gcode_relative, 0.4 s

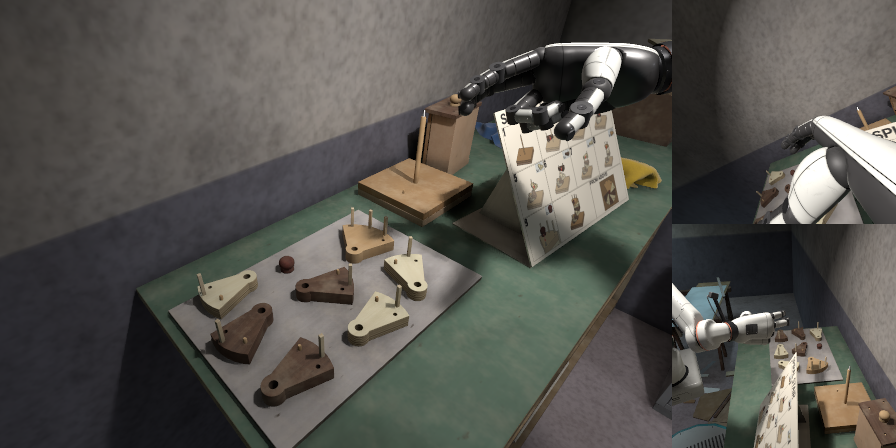R 474 -135 1179, 45 83 -34, 87 -49 -1, 125, tips 22 -8 177, 34 137 178, 9 141 178, -14 57 94, -30 55 84. Base. Camera 447 425 1349, 38 -73 -56, -89 -46 -1

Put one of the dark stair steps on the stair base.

G91 G1 X17.5 Y14.0 Z-6.1 A9.9 B12.3 C4.8 S110.5
M100 (thumb) 0.2 4.5 0.7
M100 (index) 0.0 -1.6 0.7
M100 (middle) 0.0 -3.1 0.0
M100 (ring) -1.0 -0.1 -0.5
